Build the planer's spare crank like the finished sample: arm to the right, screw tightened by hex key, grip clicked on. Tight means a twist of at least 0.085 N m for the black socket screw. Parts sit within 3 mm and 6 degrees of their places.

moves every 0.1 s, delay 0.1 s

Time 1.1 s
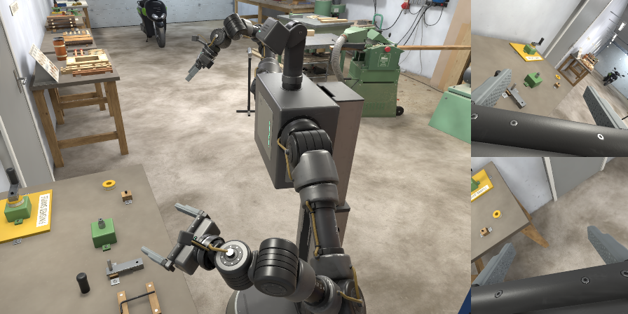C529 R450612627432573496497503600110e540577669 L462632400421511560552461576110e561665375

hold
B504500506
B514500520
L499501499 B527501538
R494502497 B538502554
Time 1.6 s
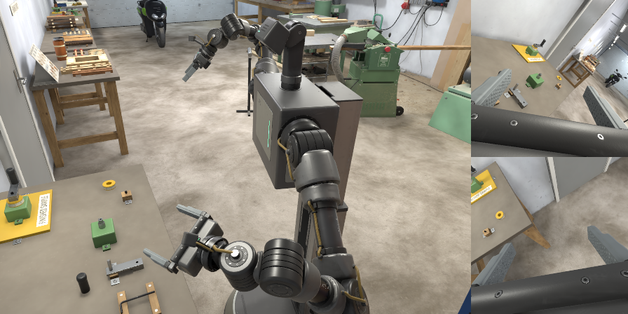C529 R444611623432573493494503600110e535577668 L464631396419510557550461578110e562665375

L495503497 B544502562
L498502497 B544502561
B539502555
B529501542
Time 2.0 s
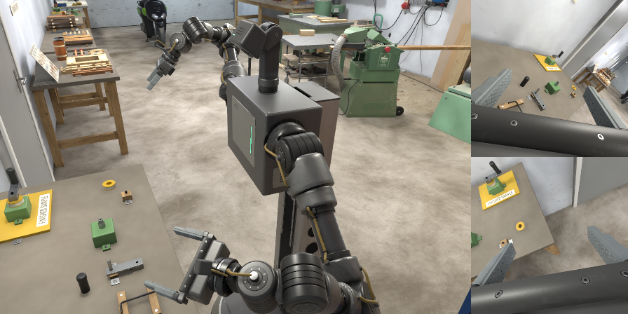C529 R404612592435573481475503597110e484576654 L469632374409511540533460585110e571665373

L503498502 B516501522
R504498503
R504499504 L501497503
R503499504
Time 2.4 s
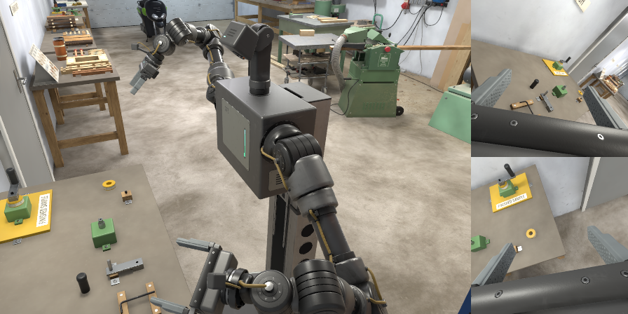C529 R398612585436573478471503596110e474576650 L471632370408511537530460587110e573665373

hold
L498502499
hold
hold
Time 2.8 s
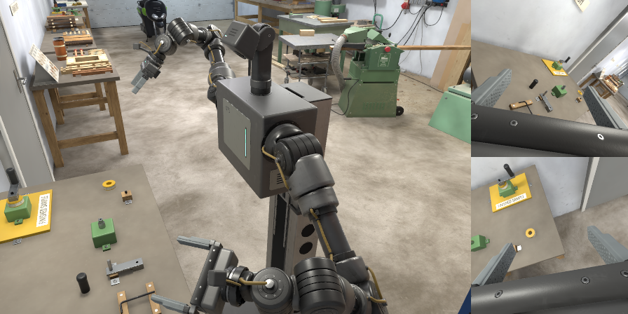C529 R398612586435573478471503596110e475577651 L470632370408511537530460587110e573665373

hold
hold
R499501500
R499504499498501499500
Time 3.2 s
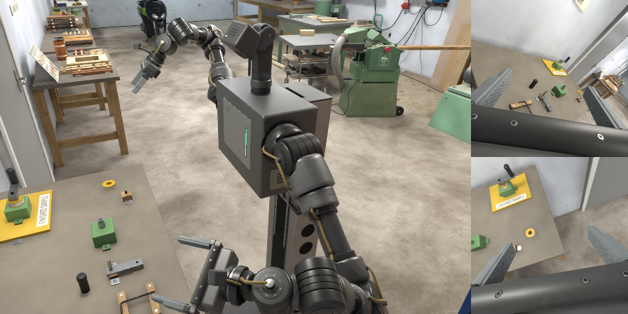C529 R399612586435573478471503596110e475577651 L471632371408510537530461587110e573665373

R498507499496501498500
R498511499495502497500
R496515498494502497500
R495519495492502496500
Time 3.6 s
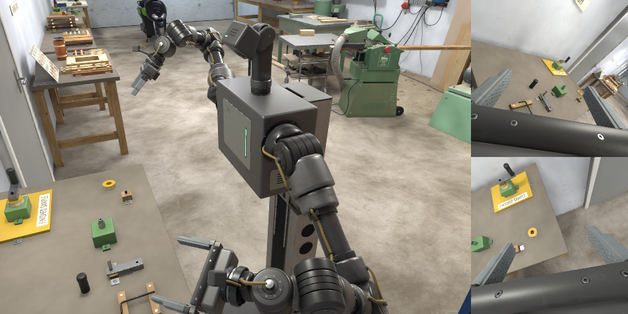C529 R398615586437574476473509596110e474580652 L471632371408510537530460587110e573665373

R494523492490502495500
R494526488489502494500e483529502
R494528484489501493500e479532501
R493529478489500492500e474531498
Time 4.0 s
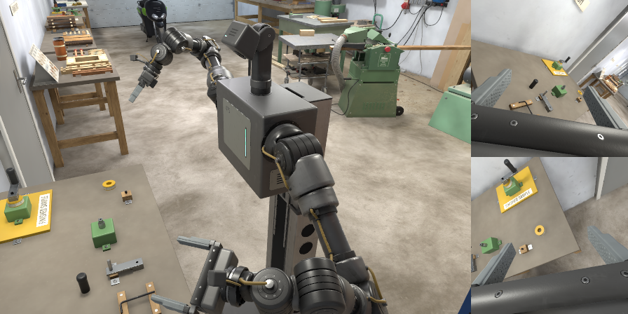C529 R396624582441574467477523594110e469589653 L471632371408511537530460587110e573665373

R492530473490500491500e468531495
R493530467491499491500e465527491
R494529462492498491500e462524488
R496527459494497491500
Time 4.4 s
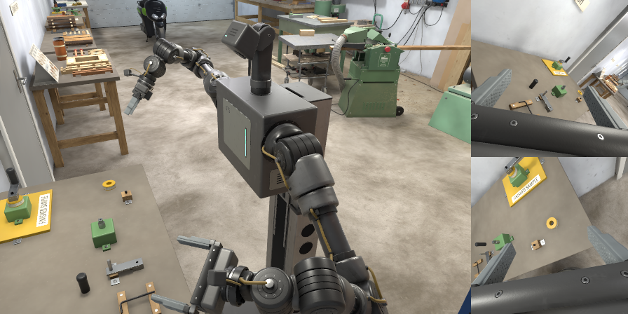C529 R393635571451576457479538590110e457601651 L471632371408511537530461587110e573665373

R497524456496496491500e457517478
R498523455498495492500e456510475 Le500499500
R499520455500495493500e457501472 Le500501500
R500517458503495495500e459495470
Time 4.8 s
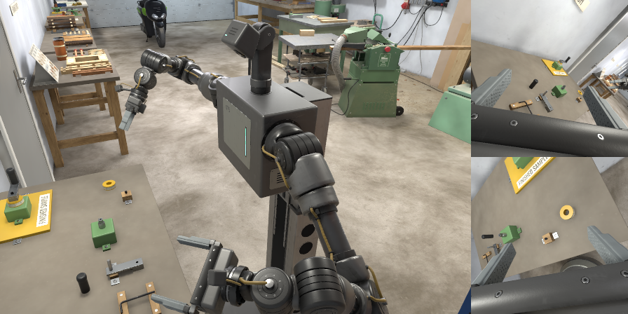C529 R392645554462578451479545587110e441608644 L471632371408511537530461587110e573665373

R501515463506496496500e461486468
R501513469508496497500e465480467
R499510474509497499500e469474466
R498508481510498500500e475470468
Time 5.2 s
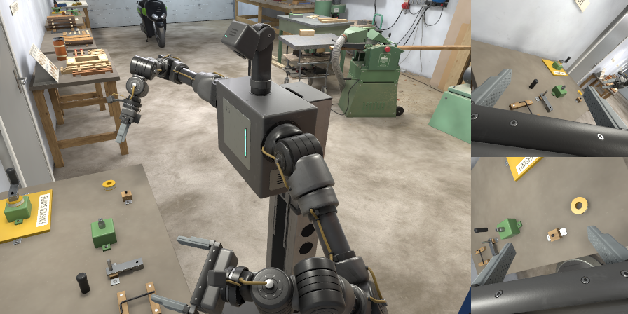C529 R392651540469584455477539589110e426603631 L471632371408511537530460587110e573665373

R496505487511499502500e479468468
R494503494512501503500e484465470
R492501500512502504500e489464472
R490498504512502505500e493465475
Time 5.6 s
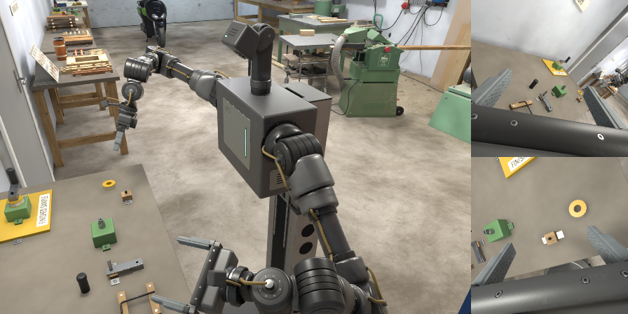C529 R390653536466589470476523594110e417588617 L471632370408511537530460587110e573665373

R489496507511503505500e496467478
R489495510510503505500e499470480
R490494511509503505500e501473484
R491493511508503505500e502477486
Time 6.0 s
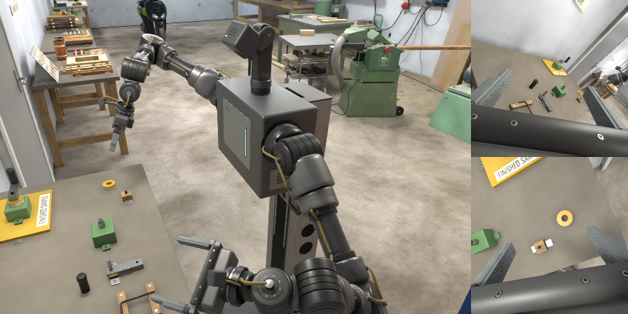C529 R386651539460590482478509597110e416578611 L471632370408511537530461587110e573665373

R493493509506503504500e503481489
R494495507504503503500e503485492
R496497505503501502500
hold
